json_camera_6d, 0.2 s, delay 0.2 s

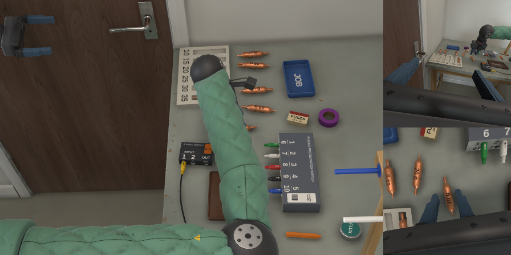R 133 -24 1417, 45 54 72, 11 76 -64, 34. L -403 -261 1453, 100 -4 8, 8 83 -55, 110. Camera 1144, -9 -63 -77
{"right": {"position": [0.133, -0.024, 1.417], "rotation": [0.888, -0.363, -0.281, 0.108, 0.761, -0.640], "gripper": 0.034}, "left": {"position": [-0.403, -0.261, 1.453], "rotation": [0.042, -0.556, -0.830, 0.080, 0.830, -0.552], "gripper": 0.110}}

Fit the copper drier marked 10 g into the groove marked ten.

{"right": {"position": [0.142, -0.011, 1.439], "rotation": [0.862, -0.390, -0.323, 0.110, 0.766, -0.633], "gripper": 0.034}, "left": {"position": [-0.404, -0.261, 1.453], "rotation": [0.042, -0.555, -0.831, 0.081, 0.831, -0.551], "gripper": 0.110}}
